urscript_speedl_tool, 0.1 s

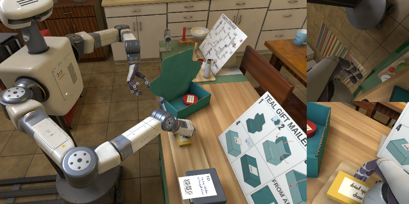R 105 726 598, -5 96 28, 99 0 17, 51, tips 15 14 124, 23 79 125, 6 79 125, -10 40 63, -21 39 56. L -74 639 825, 64 65 -41, 76 -60 25, 41, tips 15 -19 124, 24 -75 125, 6 -74 125, -10 -40 66, -21 -39 60. Base. Camera 763, -2 66 75, 100 4 0

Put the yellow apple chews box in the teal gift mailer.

speedl(in_tool([0.052, 0.010, -0.135, 0.03, 0.00, -0.08]), a=5) # right
rq_move(162) # right
set_thumb([0.000, 0.000, 0.000]) # right
set_index([0.000, 0.000, 0.000]) # right
set_middle([0.000, 0.000, 0.000]) # right
set_ring([0.000, -0.001, -0.009]) # right
set_little([0.000, 0.000, 0.000]) # right
speedl(in_tool([0.000, 0.000, 0.000, 0.00, 0.00, 0.00]), a=5) # left
rq_move(148) # left
set_thumb([0.000, 0.000, 0.000]) # left
set_index([0.000, 0.000, 0.000]) # left
set_middle([0.000, 0.000, 0.000]) # left
set_ring([0.000, 0.000, 0.000]) # left
set_little([0.000, 0.000, 0.000]) # left
set_base([0.000, 0.000, 0.00])
